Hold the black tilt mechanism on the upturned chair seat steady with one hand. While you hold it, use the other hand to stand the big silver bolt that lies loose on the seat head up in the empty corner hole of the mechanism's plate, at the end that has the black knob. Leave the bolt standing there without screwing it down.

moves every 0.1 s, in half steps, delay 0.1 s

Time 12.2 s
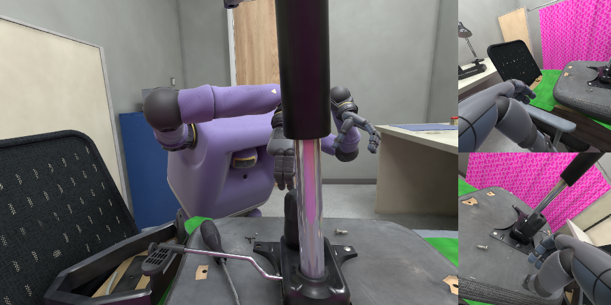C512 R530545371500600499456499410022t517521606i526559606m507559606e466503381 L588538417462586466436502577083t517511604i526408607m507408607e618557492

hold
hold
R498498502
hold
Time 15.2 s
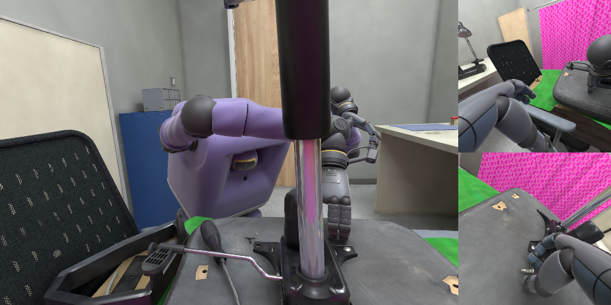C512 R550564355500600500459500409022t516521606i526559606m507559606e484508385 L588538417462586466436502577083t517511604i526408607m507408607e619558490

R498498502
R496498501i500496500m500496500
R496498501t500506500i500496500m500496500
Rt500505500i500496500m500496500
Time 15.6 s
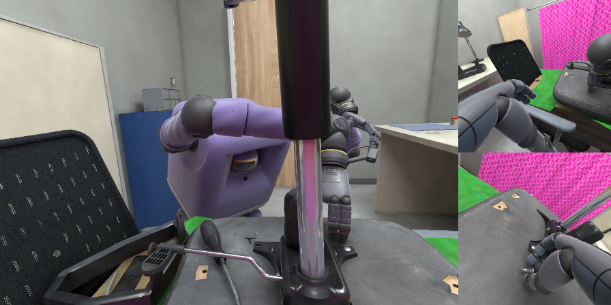C512 R550564356500600500459500409014t517525606i526555606m507555606e484508385 L588538417462586466436502577083t517511604i526408607m507408607e619558490

Rt500506499i500496500m500496500
Rt500506499i500496500m500496500
Rt500506499i500496500m500496500
Rt500504500i500496500m500496500
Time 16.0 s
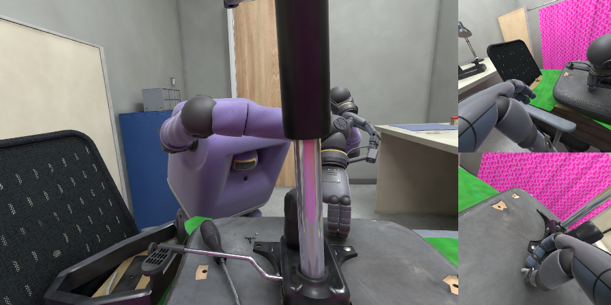C512 R550564356500600500459500409002t517532605i526549606m507549606e484508385 L588538417462586466436502577083t517511604i526408607m507408607e619558490

Rt500504500i500495500m500495500
Rt500501500i500499500m500500499
Rt500501499m500501499
hold
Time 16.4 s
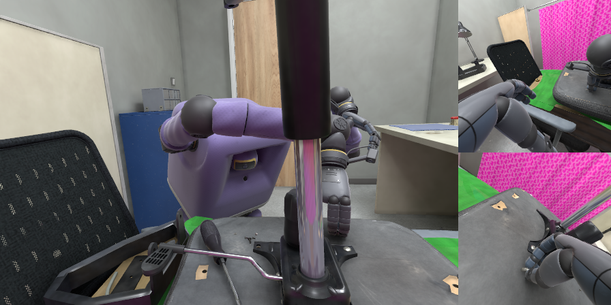C512 R550564356500600500459500409000t517532606i526547607m507547607e484508385 L588538417462586466436502577083t517511604i526408607m507408607e619558490

Rt500503499i500498500m500499500
hold
hold
hold
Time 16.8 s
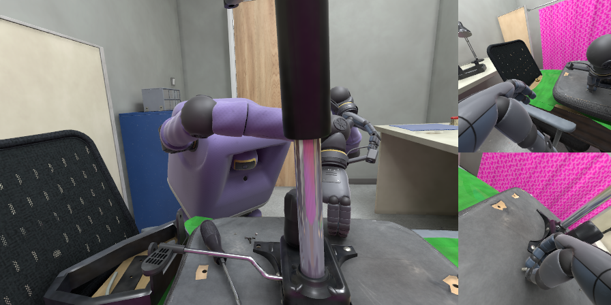C512 R550564356499600500459500409000t517533605i526547607m507547607e484508385 L588538417462586466436502577083t517511604i526408607m507408607e619558490

hold
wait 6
R498494502
R498488502
R498482502e505492505
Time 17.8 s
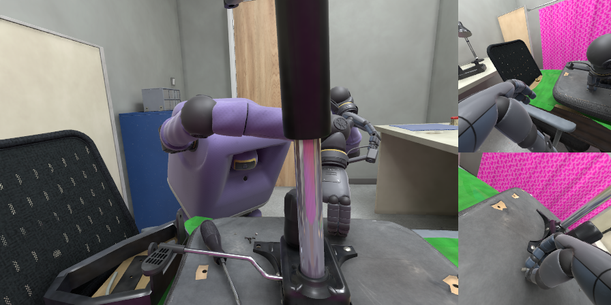C512 R550563356499600500459500409000t517533605i526547607m507547607e484508385 L588538417462586466436502577083t517511604i526408607m507408607e619558490

R498478502
R500474502
R500474502
R498482502
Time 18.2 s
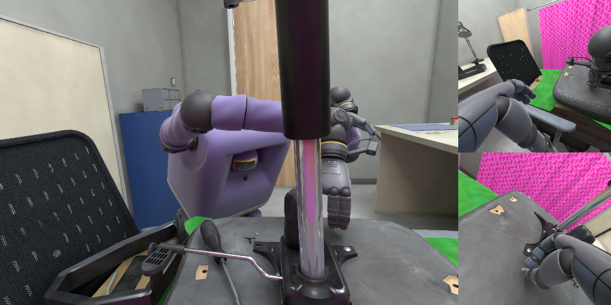C512 R550559356499600500459500409000t517533605i526547607m507547607e484505385 L588538417462586466436502577083t517511604i526408607m507408607e619558490

hold
hold
hold
R487494506495490505500
R476490510488478512500
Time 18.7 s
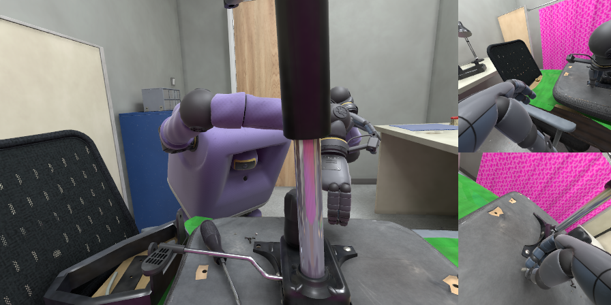C512 R550558356499600500459500409000t517533605i526547607m507547607e484504386 L588538417462586466436502577083t517511604i526408607m507408607e619558490

R471488513485474516500
R471488513487474516500 L496498497
R471490513487474516500 L484504475497502504500
R471490513487474516500e480480501 L468508450495502507500
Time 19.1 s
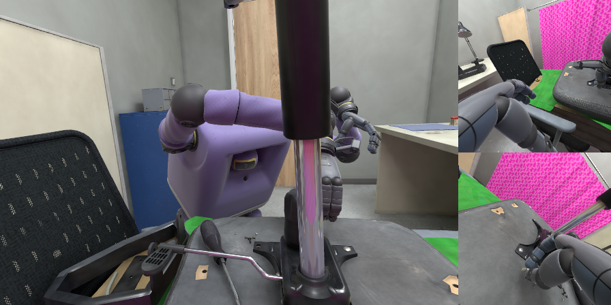C512 R544556358490599490477488404000t517533605i526547607m507547607e479501385 L588538416462586466436502577083t517511604i526408607m507408607e619558490

R470492511487474516500 L457514430492502511500
R470490511487474516500 L451516419492502511500
R468492507487474516500 L447520414492502513500
R469494505487474516500 L445518414490502513500e464502460
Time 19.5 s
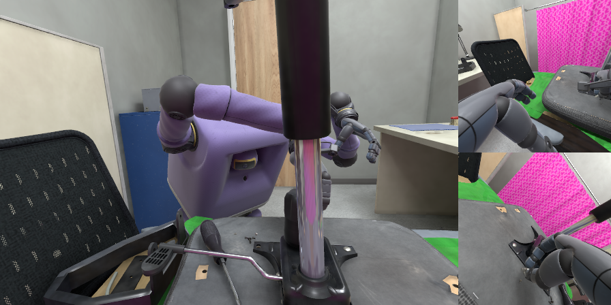C512 R538555360481596477498477403000t517533605i526547607m507547607e473497385 L579542402456582463437501578083t517511604i526408607m507408607e612561482

R467494501487474516500 L446518412490502513500e481482466
R468496499487474516500 L448516412490502513500e479476466
R464498494485474516500 L448518412490502513500e462490459
R463498492485474516500 L445518414490502513500
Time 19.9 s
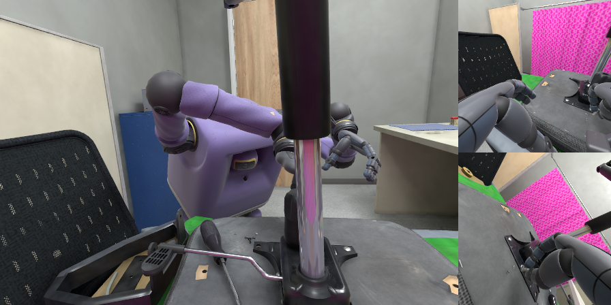C512 R531554359475590464520469407000t517533605i526547607m507547607e466494384 L567546383448575459439500579083t517511604i526408607m507408607e605558474

R462500486487474516500 L448520412492502513500
R462502484488474514500e448520485 L447518414492502513500e444484456
R461504479488474514500e440534480 L449518418490502511500e462464461
R459506477487474516500e436538483 L454516425490502511500e470452463
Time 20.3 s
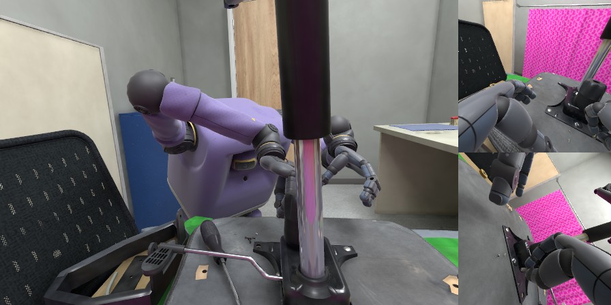C512 R522555355474582449545463418000t517533605i526547607m507547607e452496382 L553551361439566456441500580083t517511604i526408607m507408607e592554462

R460506475485474516500e433538487 L460512435492500511500e467452466
R460504475485476516500e432540493 L467510444494500509500e463456467
R465504480488478514500e438540496 L471508455495500507500e462464471
R472504485492482511500e445538499 L480506464495500505500e463470478
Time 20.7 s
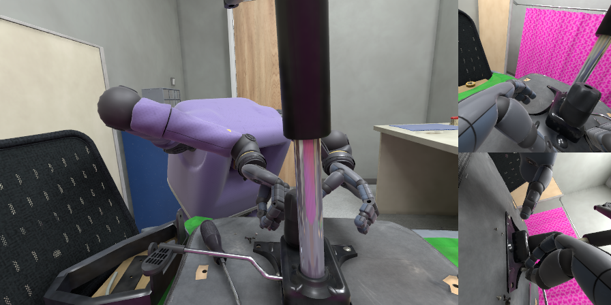C512 R514556350475574437561462431000t517533605i526547607m507547607e441502381 L545555349435560453441500581083t517511604i526408607m507408607e586547457

R483498491495488505500e466528498 L489500482e476478486
Re488518498 L497496495e489488494
Le494496497
hold
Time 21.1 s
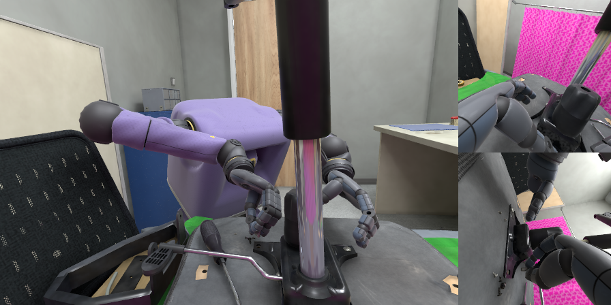C512 R510557347477570432570463438000t517533605i526547607m507547607e432508381 L543555343434558452441500581083t517511604i526408607m507408607e582542454

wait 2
R500498502
L501498506
L503496509
hold
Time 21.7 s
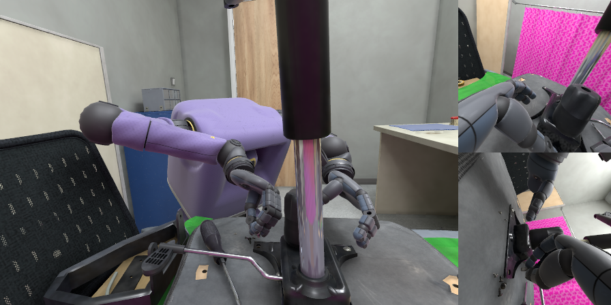C512 R510557347477570432569463438000t517533605i526547607m507547607e432508381 L543556343434558452441500581083t517511604i526408607m507408607e582542454

hold
hold
R500498502 L485510493t500496501i500505500m500505500e479492490
R498500500 L472522483500502502500e460486483
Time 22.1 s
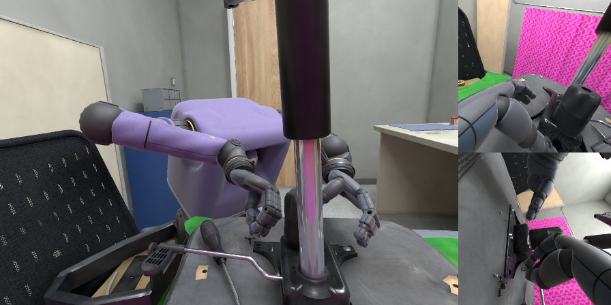C512 R510557347477570432569463438000t517533605i526547607m507547607e432508381 L543556343434558452441500581083t517511604i526408607m507408607e582542455

R498502498 L473522481i500505500m500505500e456484485
R500500500 L480516487t500493501i500505500m500505500e462488488
R500500500 L488508496i500505500m500505500e475494492
R498500500 Lt500495500i500505500m500505500
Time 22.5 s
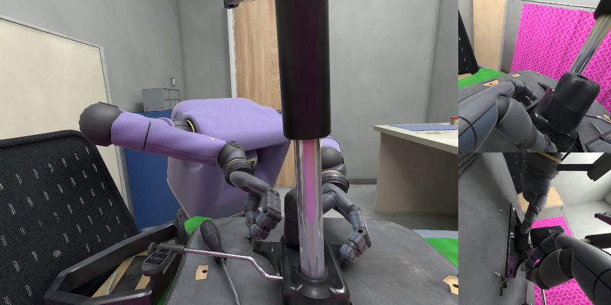C512 R510558347477570432569463438000t517533605i526547607m507547607e432509380 L537561339433557453442500582071t517503606i526416607m507416607e574539452

R498500500 Lt500497500i500505500m500505500
R500500500e501516496 Lt500497500i500505500m500505500
R500500500e499520496 Lt500496500i500505500m500501500
R498500500e503520496 Li500505500m500499500
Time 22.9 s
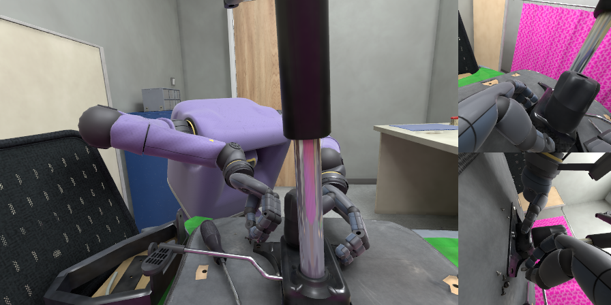C512 R510559346477570432569463438000t517533605i526547607m507547607e431510380 L537561339433557453442500581063t517499606i526420607m507420607e574539452

R498498500 L499496506t500496500i500505500
R500500500 Lt500496500
R500496502 L499496506
Lt500497500i500505500
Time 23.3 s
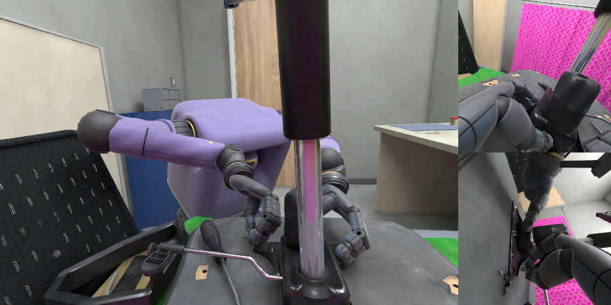C512 R509559345477570432569463438000t517533605i526547607m507547607e431512380 L537561339433557452442500581058t517495606i526421607m507421607e575539451

Lt500497500
Lt500497500i500501500
Lt500497500i500501500
Lt500497500i500501500
Lt500497500i500501500
Lt500497500i500501500
Li500501500
Lt500497500i500501500
R501496504
Li500501500
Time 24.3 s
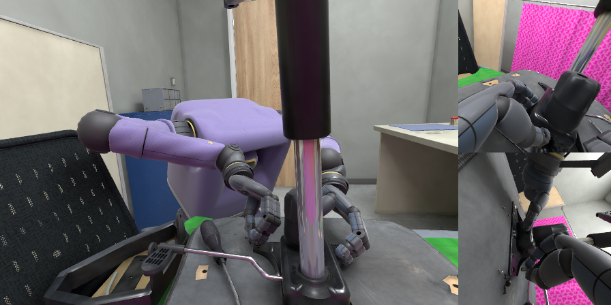C512 R509559346477570432569463438000t517533605i526547607m507547607e431512380 L537561339433557453442500581052t517488606i526420606m507420606e575539451

R502496502 Lt499498500
R502496502 Lt499498500
hold
Lt500498500
hold
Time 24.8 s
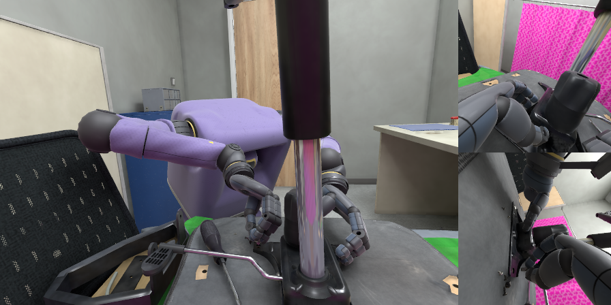C512 R510559346477570432569463438000t517533605i526547607m507547607e431512380 L537561339433557453442500581048t517484606i526420606m507420606e575539451

Lt500498500
Lt500498500
hold
Lt500498500
R499498504496500501500 Lt500498500
R498502510491500503500 Lt500498500
R500504514489500504500 Lt500501499m500501500
R502504512487500504500 Lt500497499i500505500m500503500
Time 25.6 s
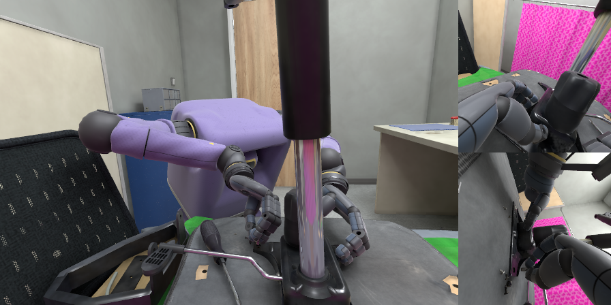C512 R509560347476567430570461440000t517533605i526547607m507547607e432513379 L537561339433557453442500581046t517482606i526420606m507420606e575539451

R502504511489500502500 Lt500496499
R503504509
R501504506 Lt501496499i500504500m500502500
R501504504
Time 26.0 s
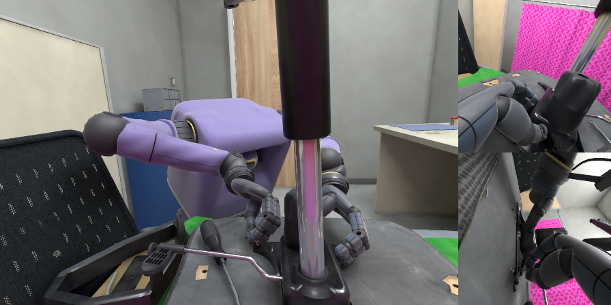C512 R510561348475563426570459442000t517533605i526547607m507547607e434514379 L538561339433557452442500581043t516480605i526422606m507422606e575539451

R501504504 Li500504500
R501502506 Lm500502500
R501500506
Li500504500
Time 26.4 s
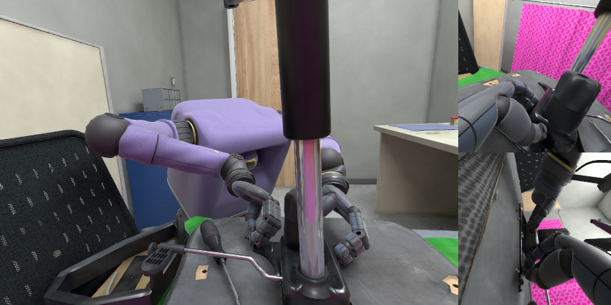C512 R510563349475563426570459442000t517533605i526547607m507547607e435514378 L538561339433557452442500581041t517479605i526423606m507423606e575539451

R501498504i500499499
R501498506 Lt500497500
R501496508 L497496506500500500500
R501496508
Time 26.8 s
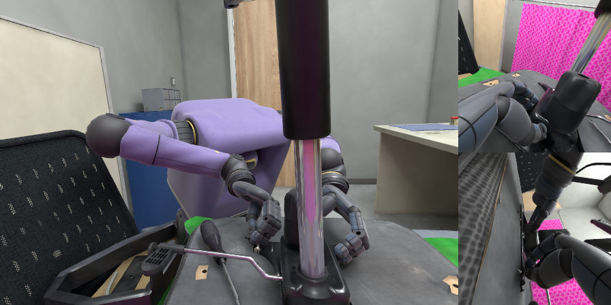C512 R510563350475563426570459442000t517535605i526546606m507546606e436515378 L538561339433557452442500581040t516479605i526423606m507423606e575539451

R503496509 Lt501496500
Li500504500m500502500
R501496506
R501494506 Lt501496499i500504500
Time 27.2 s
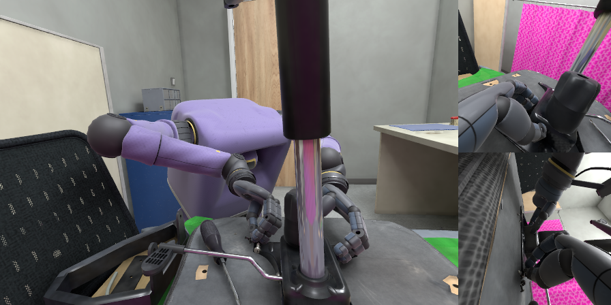C512 R511563351475563426570459442000t517535605i526546606m507546606e436515378 L538561339433557452442500581039t516479605i526424606m507424606e575539451

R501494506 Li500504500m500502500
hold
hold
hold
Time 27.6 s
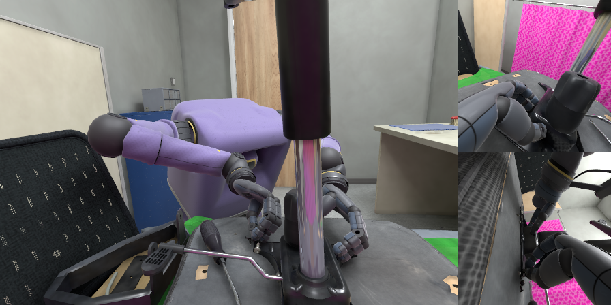C512 R511562351475563426570459442000t517535605i526546606m507546606e437514378 L538561339433557452442500581037t516478605i526426606m507426606e575539451

Rt500499500i500501500m500501500
Rt500495500i500505500m500505500
Rt500492500i500507500m500507500
Ri500506500m500506500
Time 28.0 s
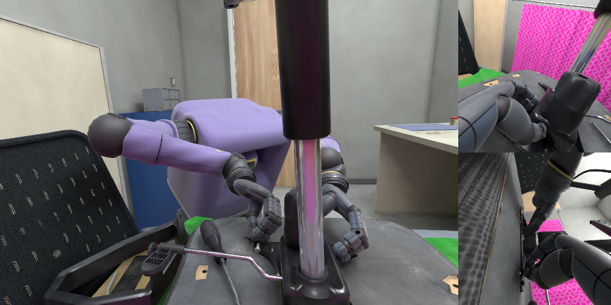C512 R511562351475563426570459442000t517534605i526548606m507548606e437514378 L538561339434557452442500581037t516478605i526426606m507426606e575539451

hold
hold
hold
R502494502
hold
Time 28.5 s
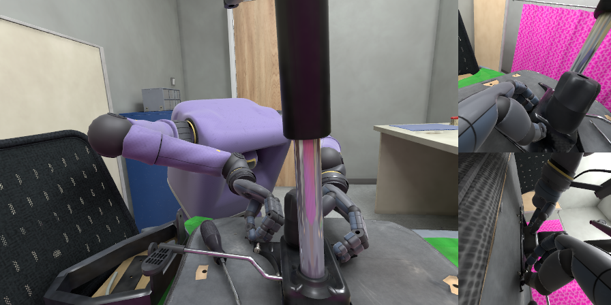C512 R511562351475563426570459442011t517527605i526554606m507554606e437514378 L538561339434557452442500581037t516478605i526426606m507426606e575539451

R501492504
R501490506
R501486508
R502480511e504488501
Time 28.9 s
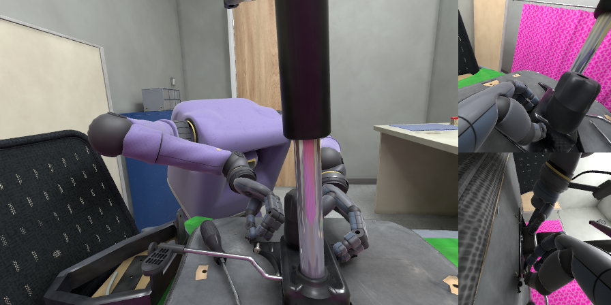C512 R511561352475563426570459442011t517527605i526554606m507554606e437514378 L538561339434557452442500581037t516478605i526426606m507426606e575539451

R502472512e508482503
R504468513
R504470513
R503476509
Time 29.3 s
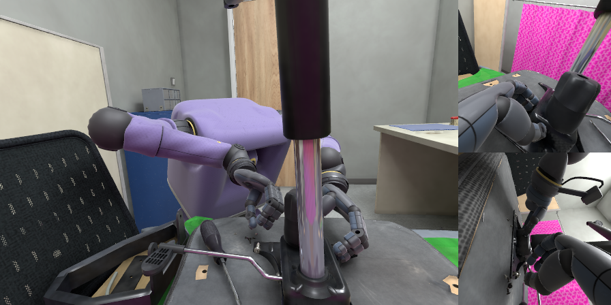C512 R512557354475563426570459442011t517527605i526554606m507554606e437511379 L538561339433557452442500581037t516478605i526426606m507426606e574539452

R501484506
hold
R501494504
hold
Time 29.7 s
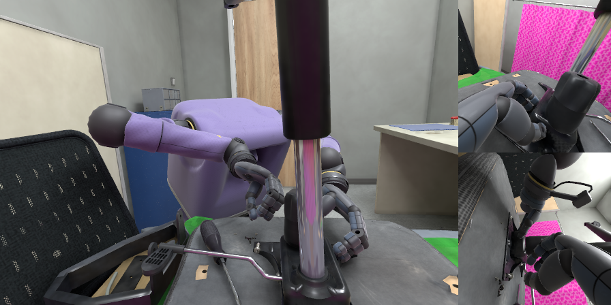C512 R512554355475563426570459442011t517527605i526554606m507554606e437510379 L538561339433557452442500581037t516478605i526426606m507426606e574539452

R500496502
hold
R500498502e512480504
Re517462507
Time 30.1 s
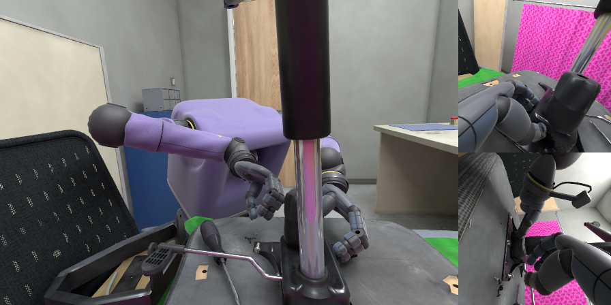C512 R512554355475563426570459442011t517527605i526554606m507554606e437509379 L538561339434557452442500581037t516478605i526426606m507426606e574539452

Re523452510
Re524450514 Lt501495500
Re528448517 Li500503500
R500498502e530454517 Lt501495499m500501500
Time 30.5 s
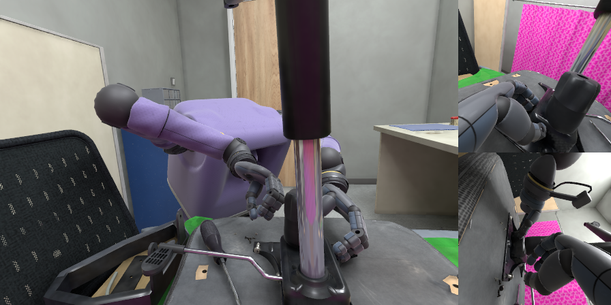C512 R512553355475563426570459442011t517527605i526554606m507554606e441499381 L538561339433557452442500581036t516478605i526426606m507426606e575539452

Re529452519
L497500504i500504500m500502500
R500496502
hold
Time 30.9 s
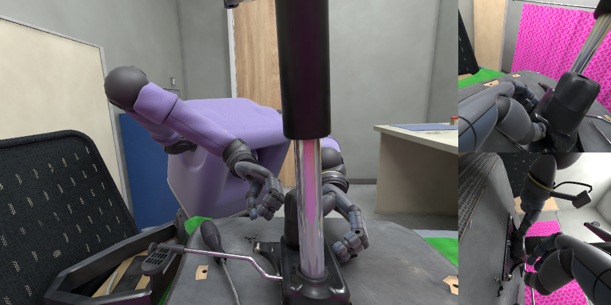C512 R512553355475563426570459442011t517527605i526554606m507554606e446490385 L538561339433557452442500581036t516478605i526427606m507427606e574539452

hold
R497498495515500496500
R494498489528500492500e446528493
R492498485532502491500e441540490
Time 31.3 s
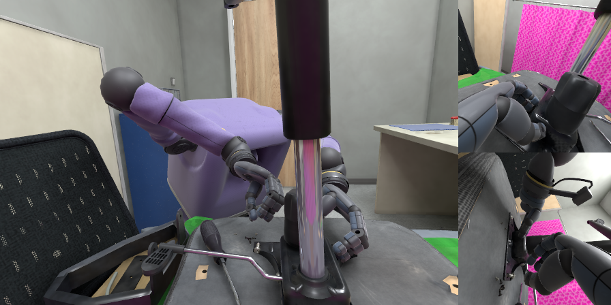C512 R512554354477568431570462439011t517527605i526554606m507554606e443491385 L538560339433557452442500581036t516478605i526427606m507427606e574539452

R492500485532502489500e448538493
R492498485532500489500e452540496
R492498487530500489500e458538497
R494498487528500490500e468536497
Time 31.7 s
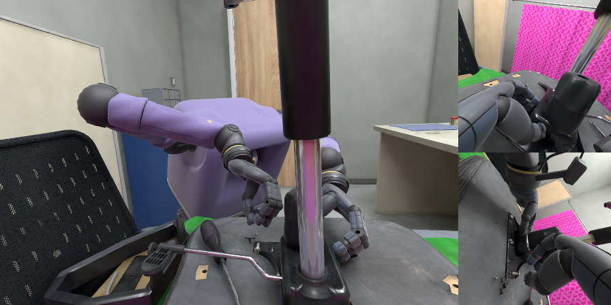C512 R510555350483586452566474430011t517527605i526554606m507554606e428501384 L538561339434557452442500581036t516478605i526427606m507427606e574539452

R496496489522500491500e480532497
R497498495513500496500
R498498500504500499500
R500496502
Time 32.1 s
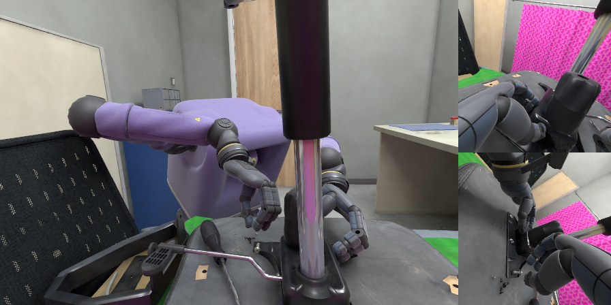C512 R509555349487591462565479427011t517527605i526554606m507554606e424505384 L538561339434557452442500581036t516478605i526427606m507427606e574539452

hold
R500498502
R501506496493502503500
R499516492487506504500e521514485
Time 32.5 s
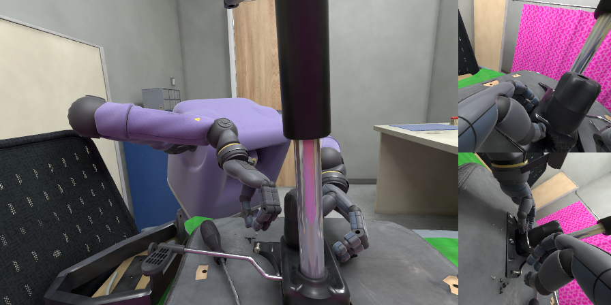C512 R509555349487591461565478427011t517527605i526554606m507554606e424505384 L538560339434557452442500581036t516478605i526427606m507427606e574539452

R499522492487506504500e522522487
R501524494489504504500e518524487
R500522498e516518490
R500522500 Lt502494499m500501500
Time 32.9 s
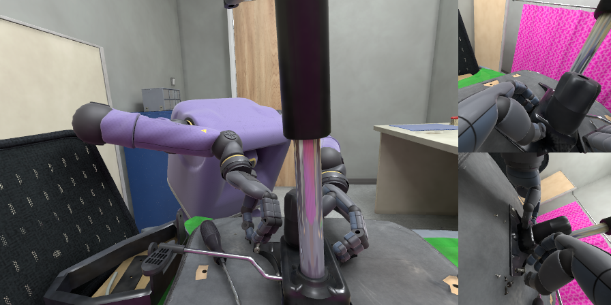C512 R509561347482587454563475427011t517527605i526554606m507554606e427508382 L538561339434557452442500581036t516478605i526427606m507427606e574539452

R500518502
R500514502
Rt500499501
R500506502
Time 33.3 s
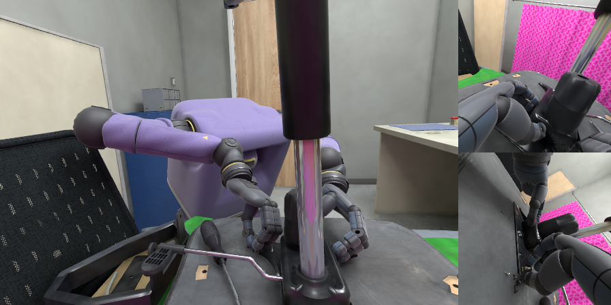C512 R509564347482587454563474427011t516527605i526554606m507554606e428510381 L538561339434557452442500581035t516478605i526427606m507427607e574539452

hold
hold
R500502500t501503501i500496501m500496501
R498498500i500496500m500496500
R498498500t501504500i500495500m500495500
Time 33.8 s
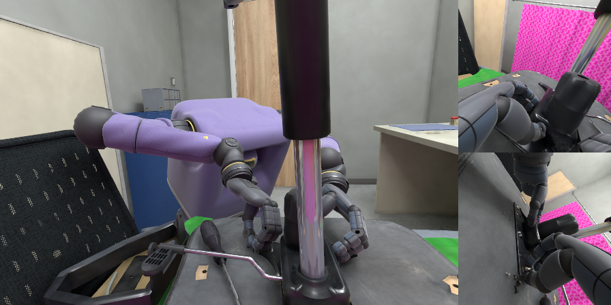C512 R509563347482587454563474427008t516529606i526552607m507552607e428510381 L538561339433557452442500581035t516478605i526427606m507427606e574539452

Rt501506500i500494500m500494500
R498498502t500506500
Rt500503500
Rt501502499i500499499m500500499
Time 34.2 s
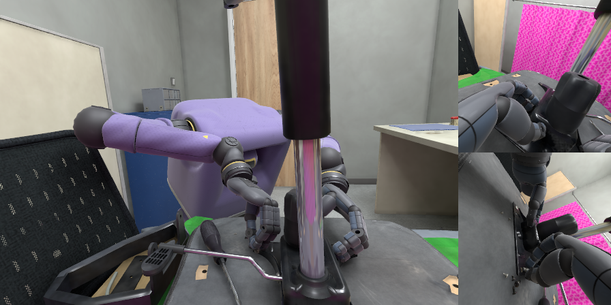C512 R509563346482587454563474427000t516534606i526547607m507547607e428510381 L538561339433557452442500581035t516478605i526427606m507427606e574539452

Rt501504499i500497499m500498499
hold
hold
hold
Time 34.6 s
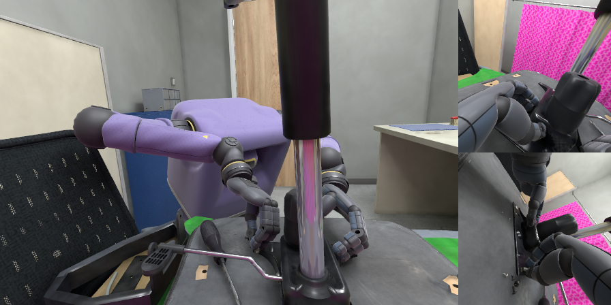C512 R509563346482587454563474427000t517536606i526547607m507547607e428510381 L538561339433557452442500581035t516478605i526427606m507427606e574539452

hold
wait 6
R500496502
R500492502
R500486502
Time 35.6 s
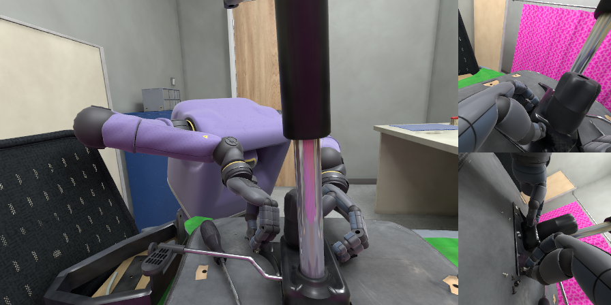C512 R509563346482587454563474427000t517536606i526546607m507546607e428510381 L538561339433557452442500581035t516478605i526427606m507427606e574539452

R498480502i500498499
R500478502
R500478502
R500484502
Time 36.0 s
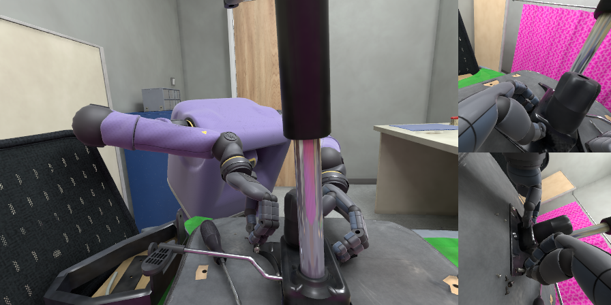C512 R509560346482587454563474427000t517536606i526546607m507546607e427509382 L538561339434557452442500581035t516478605i526427606m507427606e574539452

hold
hold
R502492502
R502488502t500499500i500501500m500501500
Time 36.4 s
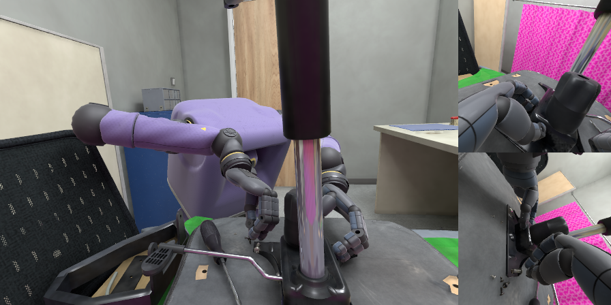C512 R509558346482587454563474427000t517536606i526546606m507546606e427509382 L538561339433557452442500581035t516478605i526427606m507427606e574539452

R500488502t500494500i500505500m500505500
R500490502t500491500i500508500m500508500
Rt500491500
hold
